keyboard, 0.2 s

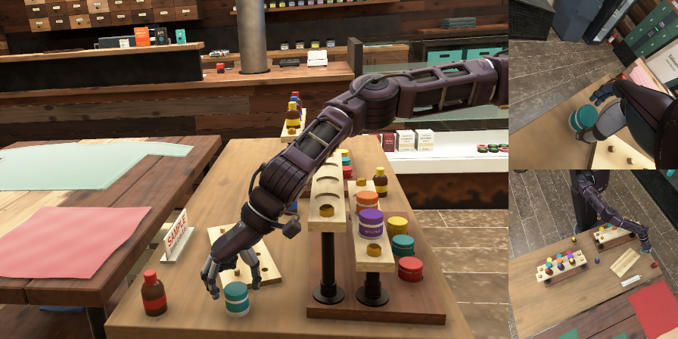R -64 428 599, 0 100 0, -98 0 -17, 55, tips 13 5 105, 20 73 106, 5 71 105, -8 34 55, -18 33 50. Base. Camera 477, -2 34 94, 100 7 0

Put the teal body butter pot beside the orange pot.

> f2 x7 thumb 0 1 0 index 0 -2 0 middle 0 -3 0
